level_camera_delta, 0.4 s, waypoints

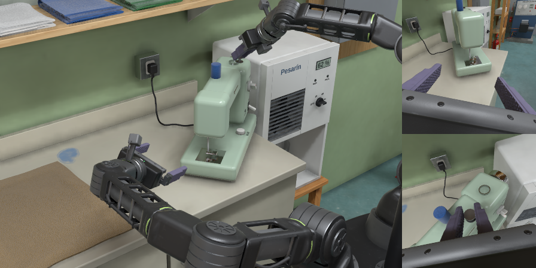R 125 595 1576, -42 67 61, 82 0 57, 23. L -93 737 1185, 40 33 86, 83 28 -49, 110. Camera 935, 0 49 87, 100 -1 0

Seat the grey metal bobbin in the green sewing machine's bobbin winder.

R514513554500513500477 L500500500500500500500
